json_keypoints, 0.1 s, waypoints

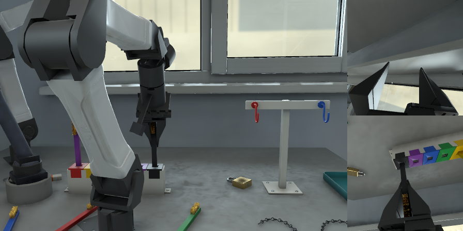R 241 -182 124, 32 35 -88, -72 70 1, 11. L 310 292 292, 52 -2 -85, -8 99 -7, 75. Camera -196 -756 308, 65 74 -16, 75 -66 -1
{"right": {"points": [202.5, -223.2, 229.4, 252.3, -192.3, 123.6, 230.2, -170.8, 123.9]}, "left": {"points": [247.5, 294.4, 394.7, 306.0, 339.1, 288.7, 313.5, 244.7, 295.6]}}

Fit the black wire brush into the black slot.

{"right": {"points": [202.7, -223.1, 225.9, 249.1, -188.7, 120.2, 234.0, -174.0, 120.4]}, "left": {"points": [247.6, 294.4, 394.7, 306.0, 339.1, 288.7, 313.5, 244.6, 295.6]}}
